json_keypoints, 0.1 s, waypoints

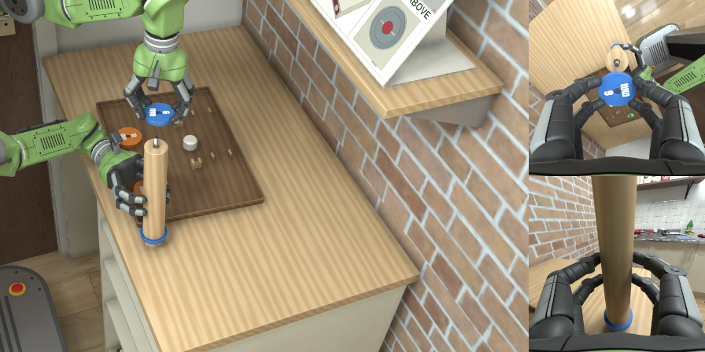R 405 -299 137, 31 -95 3, -95 -31 0, 38, tips 18 -27 146, 18 27 146, -18 27 146, -18 -27 146. L 423 -275 349, 0 0 -100, -87 50 0, 41, tips 19 29 146, 18 -28 146, -18 -25 146, -18 26 146. Base. Camera 55 -1283 1272, 37 60 -71, 90 -41 12
{"right": {"points": [367.7, -185.3, 133.4, 432.6, -290.1, 137.4, 377.9, -308.2, 137.3], "thumb": [18.5, -26.7, 146.1], "index": [18.4, 26.9, 145.9], "middle": [-18.4, 27.0, 145.8], "ring": [-18.4, -26.7, 146.1]}, "left": {"points": [422.2, -274.8, 469.5, 396.1, -259.1, 349.4, 449.2, -289.9, 349.5], "thumb": [19.2, 28.9, 145.9], "index": [18.4, -28.4, 145.6], "middle": [-18.4, -25.2, 145.6], "ring": [-18.4, 26.1, 145.6]}, "base": [0.0, 0.0, 0.000]}

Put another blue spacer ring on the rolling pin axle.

{"right": {"points": [367.3, -186.7, 130.4, 424.8, -294.2, 133.5, 383.4, -307.5, 133.6], "thumb": [18.0, -0.7, 136.1], "index": [19.4, -10.1, 129.8], "middle": [-17.4, -10.1, 129.7], "ring": [-17.4, 8.3, 131.9]}, "left": {"points": [418.9, -280.8, 466.0, 399.1, -268.8, 345.9, 439.4, -292.2, 346.0], "thumb": [18.2, 8.8, 139.8], "index": [20.4, 0.6, 135.6], "middle": [-16.4, -1.2, 137.5], "ring": [-16.4, 2.1, 137.6]}, "base": [0.1, 0.0, 0.000]}
